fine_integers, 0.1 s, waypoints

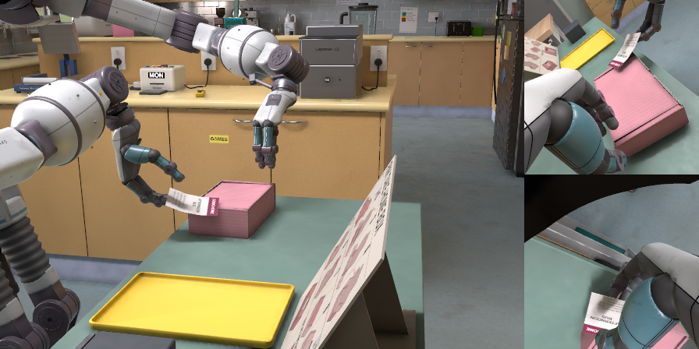R 449 -84 899, 87 -8 -48, -44 28 -85, 48, tips 22 26 153, 29 93 154, 6 96 154. L 633 157 906, 0 0 -100, 19 98 0, 32, tips 22 -32 154, 30 -84 154, 6 -84 154. Base. Camera 820 -1329 1269, -13 96 -26, 99 13 -2
44938,-8369,89947,-12708,17841,-8396,4791,2181,2584,15286,2939,9281,15410,574,9550,15400,63285,15738,90624,2949,31248,-40,3183,2157,-3168,15373,2978,-8392,15436,589,-8389,15389,0,0,0

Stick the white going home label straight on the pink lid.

44859,-7775,89747,-12690,17805,-8449,4716,2181,2729,15287,2945,9355,15438,566,9610,15457,63190,15746,90656,2738,31310,0,3168,2118,-3171,15291,2979,-8379,15453,592,-8406,15394,-6,-7,-6
